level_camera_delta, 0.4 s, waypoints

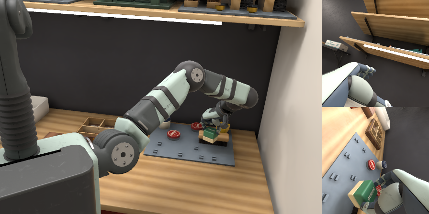R 223 583 1028, 19 95 24, -80 0 60, 28, tips 13 11 104, 12 66 105, 6 37 55, -9 34 50. L -642 308 862, 74 14 65, 55 41 -72, 81, tips 13 10 103, 18 -89 104, 3 -89 105, -11 -90 102. Base. Camera 1496, 2 43 90, 100 -4 0

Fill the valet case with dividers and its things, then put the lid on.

R380489523500483500485t501512499i501488498m500501498r500502497 L499501501500500500500 B500500500
